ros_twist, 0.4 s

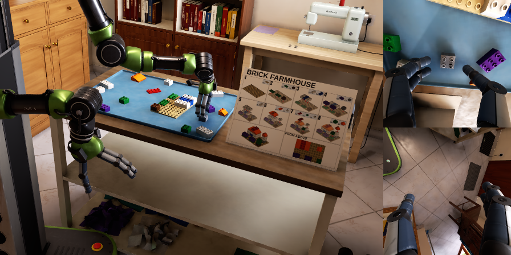R 307 -227 122, 52 -2 -86, 86 -3 52, 126, tips 0 -75 146, 12 74 147, -12 74 147. L 560 393 53, 0 0 -100, 30 95 0, 61, tips 0 39 145, 12 -39 146, -12 -38 146. Base. Camera 540 -1130 817, -2 87 -49, 100 6 7

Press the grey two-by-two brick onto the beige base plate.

right_twist: {linear: {x: 0.000, y: 0.000, z: 0.000}, angular: {x: 0.00, y: 0.00, z: 0.00}}
right_gripper: {position: 0.126}
right_thumb: {thumb_x: 0.000, thumb_y: 0.000, thumb_z: 0.000}
right_index: {index_x: 0.000, index_y: 0.000, index_z: 0.000}
right_middle: {middle_x: 0.000, middle_y: 0.000, middle_z: 0.000}
left_twist: {linear: {x: -0.002, y: 0.001, z: -0.035}, angular: {x: 0.00, y: 0.00, z: -0.03}}
left_gripper: {position: 0.040}
left_thumb: {thumb_x: 0.000, thumb_y: -0.002, thumb_z: 0.000}
left_index: {index_x: 0.000, index_y: 0.000, index_z: 0.000}
left_middle: {middle_x: 0.000, middle_y: 0.000, middle_z: 0.000}
cmd_vel: {linear: {x: 0.000, y: 0.000}, angular: {z: 0.000}}
